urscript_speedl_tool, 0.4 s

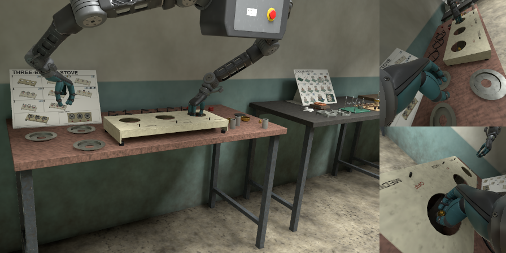R 64 436 1712, 0 100 1, -75 0 -66, 18, tips 15 30 124, 23 63 125, 6 64 125, -10 40 66. L -513 312 1360, 1 100 0, -47 0 -88, 27, tips 15 -26 125, 24 -68 125, 6 -68 125, -10 -40 66. Base. Camera 490, 2 27 96, 100 -6 0

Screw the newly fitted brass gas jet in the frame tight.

speedl(in_tool([0.000, -0.001, -0.001, 0.01, 0.00, -1.82]), a=5) # right
rq_move(207) # right
set_thumb([0.000, 0.000, 0.000]) # right
set_index([0.000, 0.000, 0.000]) # right
set_middle([0.000, 0.000, 0.000]) # right
set_ring([0.000, 0.000, 0.000]) # right
speedl(in_tool([0.000, 0.000, 0.000, 0.00, 0.00, 0.00]), a=5) # left
rq_move(183) # left
set_thumb([0.000, 0.000, 0.000]) # left
set_index([0.000, 0.000, 0.000]) # left
set_middle([0.000, 0.000, 0.000]) # left
set_ring([0.000, 0.000, 0.000]) # left
set_base([0.000, 0.000, 0.000])
